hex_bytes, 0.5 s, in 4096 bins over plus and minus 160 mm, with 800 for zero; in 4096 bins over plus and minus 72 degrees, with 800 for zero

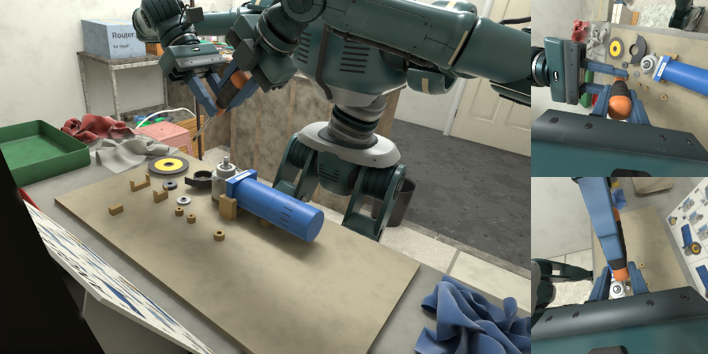R -70 203 640, 57 68 -45, -62 0 -78, 31. L -47 169 619, -50 77 40, 60 64 -48, 29. Base. Camera 438, 3 47 88, 100 -7 0

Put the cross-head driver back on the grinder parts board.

800800800800800800FFF80A8028037FF7FE7F6877800800800
